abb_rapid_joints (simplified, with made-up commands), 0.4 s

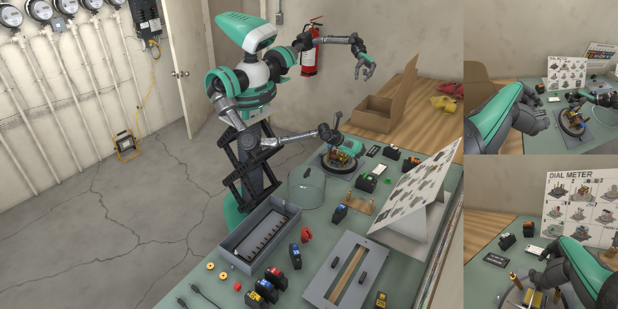R joints 50 9 -49 76 44 -51 47, 580 116 108, -9 62 -78, 99 16 1, 13, tips 24 28 124, 15 68 126, 7 44 74, -10 41 66, -21 39 59. L joints 69 110 -56 113 132 -49 22, 416 371 345, 12 -70 -70, -98 -18 1, 15, tips 15 -26 125, 15 -68 126, 6 -43 74, -10 -40 66, -21 -39 59. Torso joints 311. Base. Camera 1107 -993 912, -66 49 -57, 64 76 -9
T_ROB_R: MoveAbsJ [50.2,9.4,-48.8,76.2,44.3,-50.9,47.1], v10, fine, tool0;
T_ROB_R: g_MoveTo 13.0;
T_ROB_R: Set_thumb [23.8,27.8,124.0];
T_ROB_R: Set_index [14.6,67.9,125.6];
T_ROB_R: Set_middle [6.5,43.7,73.7];
T_ROB_R: Set_ring [-9.7,40.5,66.0];
T_ROB_R: Set_little [-21.3,38.7,59.2];
T_ROB_L: MoveAbsJ [69.1,110.3,-56.4,113.2,132.2,-48.6,22.0], v10, fine, tool0;
T_ROB_L: g_MoveTo 14.9;
T_ROB_L: Set_thumb [15.2,-25.7,124.5];
T_ROB_L: Set_index [15.2,-68.0,125.7];
T_ROB_L: Set_middle [6.2,-43.1,73.7];
T_ROB_L: Set_ring [-9.6,-40.2,66.0];
T_ROB_L: Set_little [-21.4,-39.3,59.4];
Set_torso [311.1];
Set_base [0.0,0.0,0.0];

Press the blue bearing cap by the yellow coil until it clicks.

T_ROB_R: MoveAbsJ [49.8,9.8,-48.9,76.5,43.7,-50.9,47.0], v30, fine, tool0;
T_ROB_R: g_MoveTo 15.8;
T_ROB_R: Set_thumb [6.0,24.3,123.8];
T_ROB_R: Set_index [14.9,67.0,125.5];
T_ROB_R: Set_middle [6.3,43.0,73.7];
T_ROB_R: Set_little [-21.1,38.8,59.3];
T_ROB_L: MoveAbsJ [69.0,110.2,-56.0,113.3,131.8,-48.6,22.5], v10, fine, tool0;
T_ROB_L: g_MoveTo 15.2;
T_ROB_L: Set_thumb [15.2,-25.3,124.5];
T_ROB_L: Set_index [15.6,-68.0,125.6];
T_ROB_L: Set_middle [6.6,-43.5,73.1];
T_ROB_L: Set_ring [-9.6,-40.5,65.6];
T_ROB_L: Set_little [-21.2,-39.4,59.4];
Set_base [0.0,0.2,0.0];
